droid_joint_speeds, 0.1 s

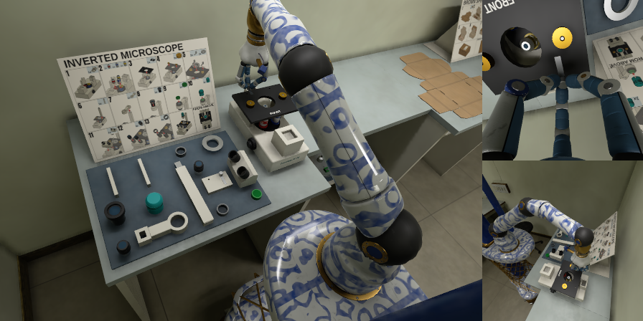R joints -18 55 -47 58 37 81 -66, 653 -27 177, 0 1 -100, 70 71 0, 7, tips 0 -12 145, 11 7 143, -9 4 145. Torso joints 578. Base. Camera 11 409 754, 50 -37 -78, -44 -89 14

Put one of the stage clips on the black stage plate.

[0.05, 0.05, 0.02, -0.06, 0.02, -0.01, -0.01, 1.00, 0.000, -0.009, 0.009, 0.015, -0.001, 0.012, -0.012, -0.002, 0.017, 0.000, 0.000, 0.000, 0.00]
